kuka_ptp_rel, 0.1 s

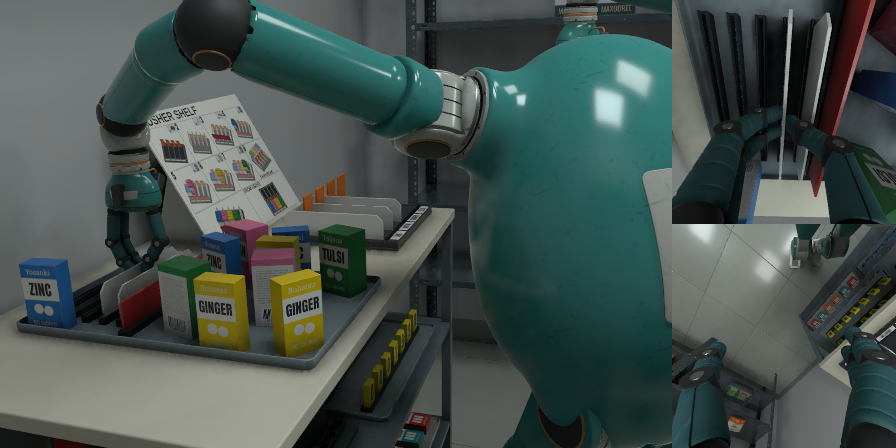R joints 113 83 -53 131 125 -103 -9, 310 -206 247, 0 -1 -100, 0 100 -1, 126, tips 0 -75 146, 12 74 147, -12 74 147. L joints 80 127 -90 99 -67 66 -145, 273 630 62, -1 0 -100, -64 -77 1, 0, tips 0 8 146, 12 -8 147, -12 -8 147. Torso joints 439. Base. Camera -805 693 400, 91 -32 -27, -35 -94 -4

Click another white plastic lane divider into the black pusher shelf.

R: PTP_REL {A1 -0.02, A2 0.00, A3 -0.01, A4 -0.05, A5 -0.03, A6 -0.01, A7 -0.05}
L: PTP_REL {A1 0.16, A2 0.63, A3 2.14, A4 -0.06, A5 0.21, A6 2.39, A7 0.51}
L: SET_thumb({thumb_x 0.0, thumb_y -3.8, thumb_z -3.1})
L: SET_index({index_x 0.0, index_y 3.1, index_z -2.2})
L: SET_middle({middle_x 0.0, middle_y 3.1, middle_z -2.1})
